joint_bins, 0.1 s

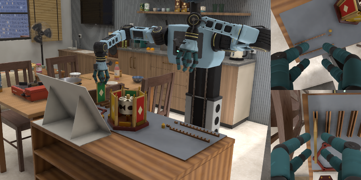R joints 56 95 -70 110 88 -76 -73, 372 -455 149, 0 0 -100, 1 100 0, 18, tips 19 -17 131, 19 17 131, -19 17 131, -19 -17 131. L joints 101 60 -79 124 99 -96 135, 409 185 334, 16 -6 -98, -35 -94 0, 24, tips 19 20 131, 19 -20 131, -19 -20 131, -19 20 131. Torso joints 791. Base. Camera 1582 962 590, -71 -66 -25, -68 73 2

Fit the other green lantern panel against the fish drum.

128 127 128 127 128 128 128 25 128 129 128 128 127 128 128 127 128 128 129 128 128 128 128 128 128 128 128 54 128 128 128 128 128 128 128 128 128 128 128 128 128 128 128 128
